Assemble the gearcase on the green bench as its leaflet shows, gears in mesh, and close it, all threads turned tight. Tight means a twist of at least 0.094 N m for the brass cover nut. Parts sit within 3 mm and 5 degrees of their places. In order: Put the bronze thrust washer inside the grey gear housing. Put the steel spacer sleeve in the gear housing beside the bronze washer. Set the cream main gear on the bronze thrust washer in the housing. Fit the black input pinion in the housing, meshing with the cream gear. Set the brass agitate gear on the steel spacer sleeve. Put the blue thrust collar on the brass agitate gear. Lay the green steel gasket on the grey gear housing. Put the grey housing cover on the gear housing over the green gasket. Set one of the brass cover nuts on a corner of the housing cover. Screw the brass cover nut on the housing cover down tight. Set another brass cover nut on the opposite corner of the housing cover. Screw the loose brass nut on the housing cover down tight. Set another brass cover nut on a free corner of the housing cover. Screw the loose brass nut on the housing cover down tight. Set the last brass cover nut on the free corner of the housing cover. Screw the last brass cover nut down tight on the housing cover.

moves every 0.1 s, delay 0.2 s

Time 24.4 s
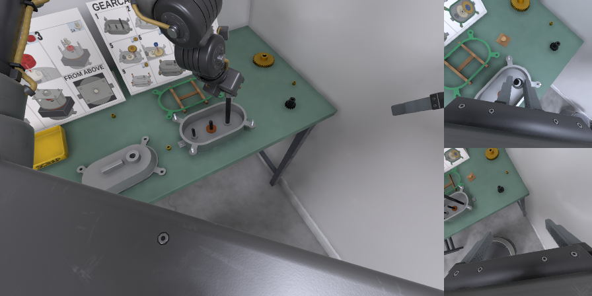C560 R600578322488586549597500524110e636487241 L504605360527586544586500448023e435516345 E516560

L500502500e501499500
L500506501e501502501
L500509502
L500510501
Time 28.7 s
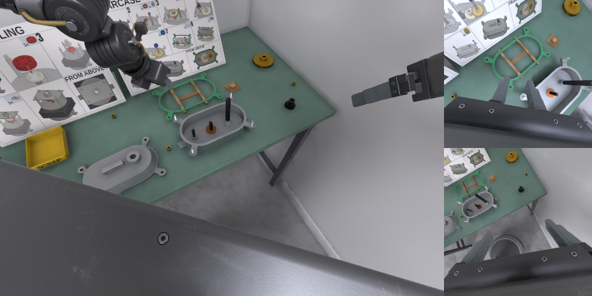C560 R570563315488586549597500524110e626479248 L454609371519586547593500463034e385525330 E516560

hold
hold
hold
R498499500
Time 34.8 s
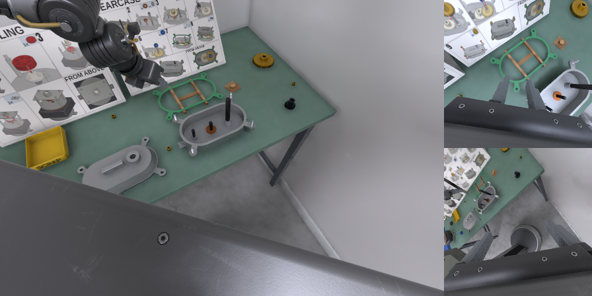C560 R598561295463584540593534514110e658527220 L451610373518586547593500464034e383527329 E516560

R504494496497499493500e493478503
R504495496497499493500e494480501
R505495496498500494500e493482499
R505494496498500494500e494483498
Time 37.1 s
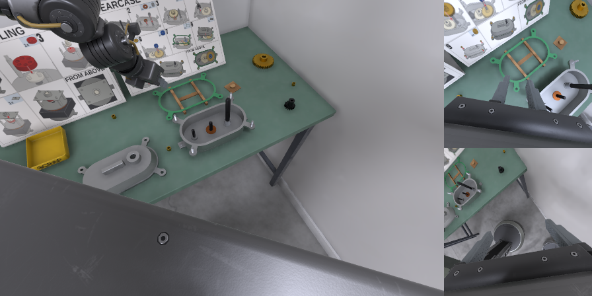C560 R602557295485593534599512511110e650507222 L450610373518586547593500464034e382527330 E516560

R479527553506509496500e479483557
R480527551506509496500e476487560
R481529548506509496500e474493562
R482532548506509496500e471498562
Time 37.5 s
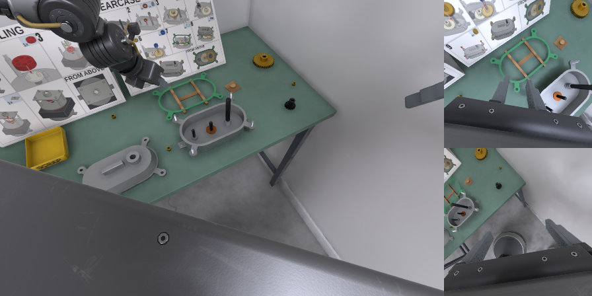C560 R594568315495591541600506499110e644499242 L451611373518586547593500464034e383527329 E516560

R484537544506510496500
R486539539505509496500
R491527523504506497500
R496512509
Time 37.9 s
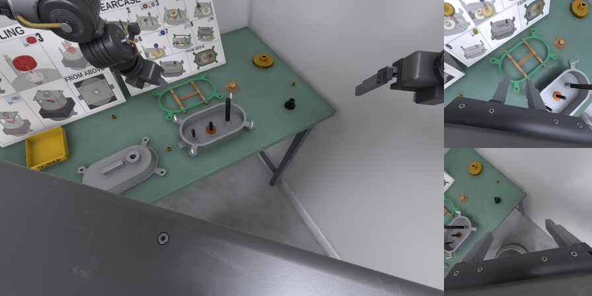C560 R587581333505588547599501487110e633498266 L451611373518586547593500464034e383527329 E516560

R500501500
hold
hold
B500500504
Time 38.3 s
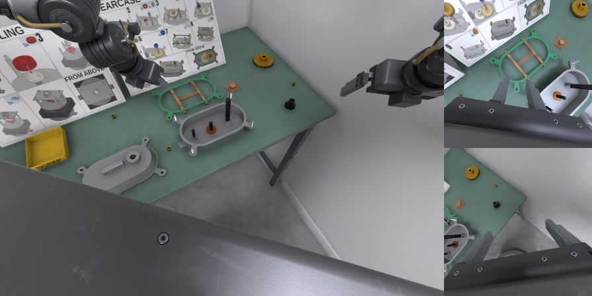C560 R585586337508586550599500484110e627500276 L451610373518586547593500464034e383527329 E516560

B500500516
B500500533
R498499500 L498500499 B499500549
R497499501 L497500499 B499500562
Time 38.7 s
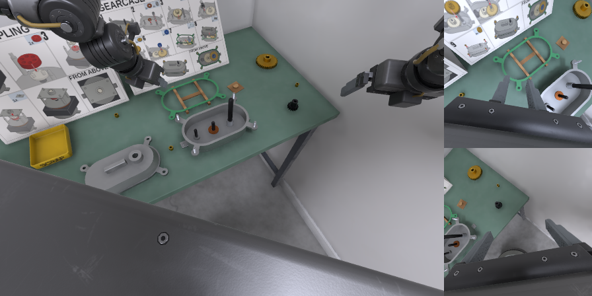C560 R585586337508586550599500484110e628500274 L450610373517587547593500464034e383527330 E516560

R497499501 L497500499 B499500570
B500500572
L499500500 B499500566
B499500558
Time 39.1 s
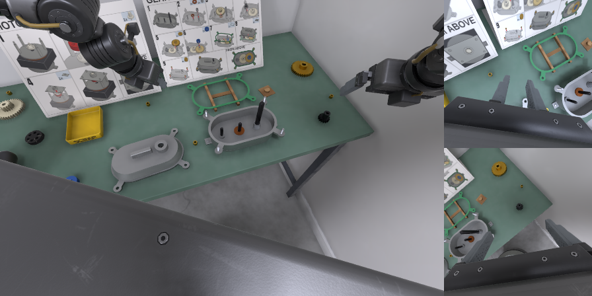C560 R585586337508586550599500484110e629500273 L450611373518586547593500465034e385527332 E516560

B499500546
L502499499 B499500531
R502500499 B499500513
L503500500
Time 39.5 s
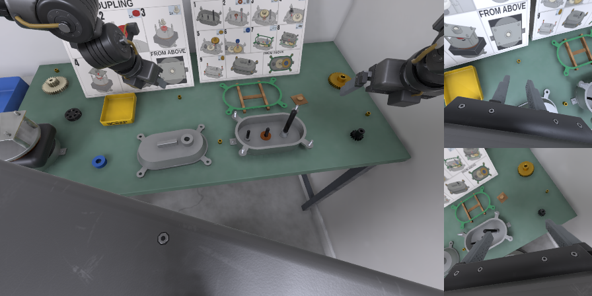C560 R585586337509586550599500484110e628500275 L450610373518586547593500464034e383527330 E516560

hold
L502499500
hold
hold
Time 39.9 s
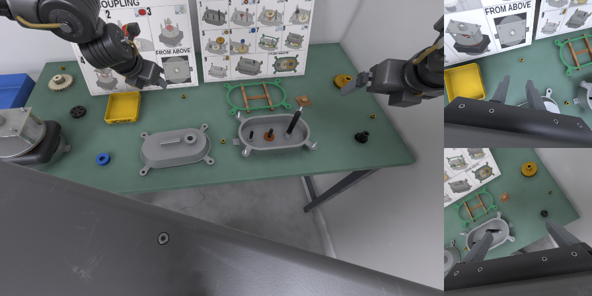C560 R585586337508586550599500484110e627500276 L450610373518586547593500464034e382527329 E516560

hold
hold
hold
L478499508500495500500
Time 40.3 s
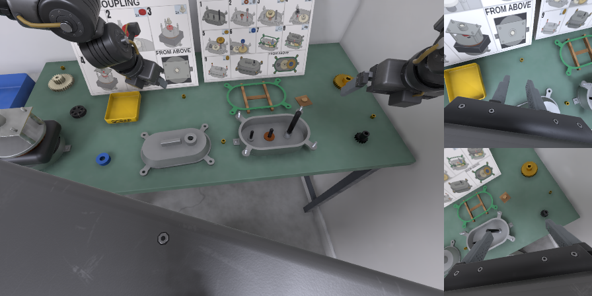C560 R585586337508586550599500484110e628500276 L451610373518586547593500464034e383527329 E516560

L454499516500490500500
L439499521500487500500
L437500521500487500503
L439500522500487500500
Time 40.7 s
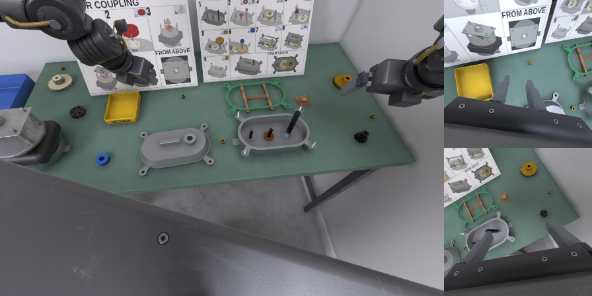C560 R585586337508586550599500484110e627500276 L439610376514586548596500472034e377528325 E516560

L441500521499487500507
L441501521499487501500
L440502521500487501503
L439503521500487501500
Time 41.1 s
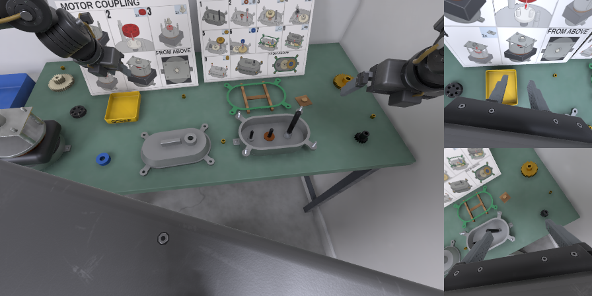C560 R585586337508586550599500484110e628500276 L416610385506587549599500489041e366534315 E516560

L440503521500487500504
L440503521500487500500
L440504521500486500504
L441505521500487501500
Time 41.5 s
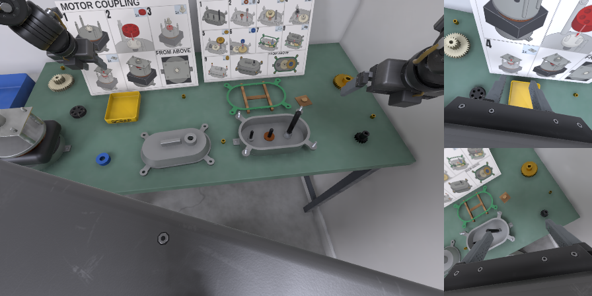C560 R585586337508586550599500484110e628500276 L389612394496587549600500509048e361538309 E516560

L441507521500487501500e504501505
L441509521500487501500e507502509
L441510521501486500500e510505515
L442514520500486500500e514510519
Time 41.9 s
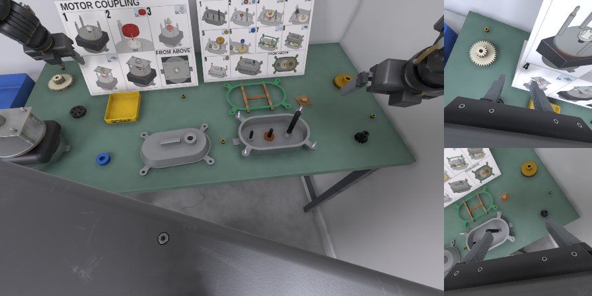C560 R585586337508586550599500484110e628500276 L369614400488588547597500524052e362539310 E516560

L445519520500487500500e520512525
L452529518500487501500
L461534515501488501500
L477526509501492501500
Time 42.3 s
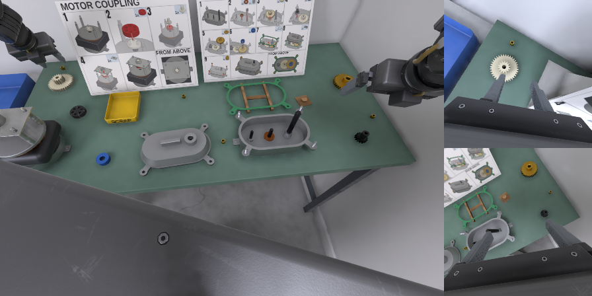C560 R585585337508586550599500484110e628500276 L344622408480588543590500543052e370544320 E516560

L491512504
hold
L501499499
hold
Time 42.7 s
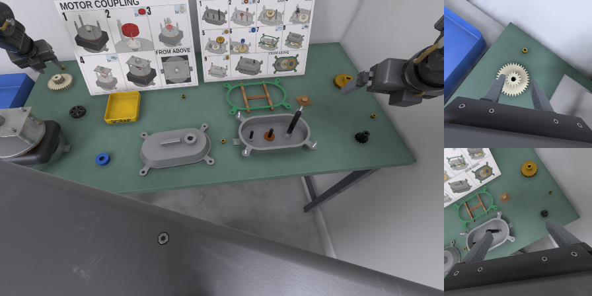C560 R585586337508586550599500484110e628500275 L338629410476588542587500549052e375549325 E516560

hold
L496511502
L493520503499499500500
L492524503
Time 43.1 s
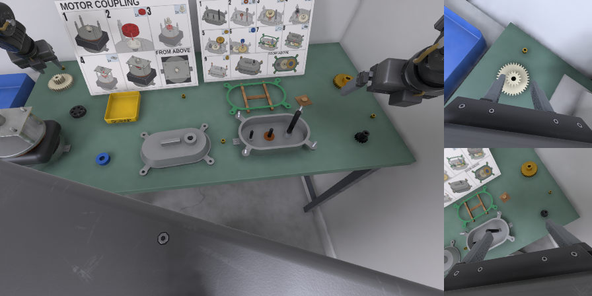C560 R585586337508586550599500484110e628500276 L337629411476587542587500550052e375550325 E516560

L496521503
L497518501
L499516500
L499511499
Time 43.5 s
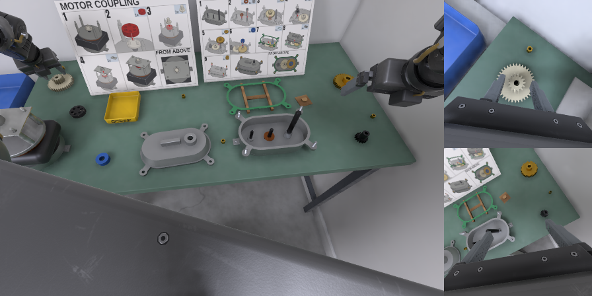C560 R585586337508586550599500484110e628500275 L335637411476588541586500550052e380557329 E516560

L501506500
hold
hold
hold
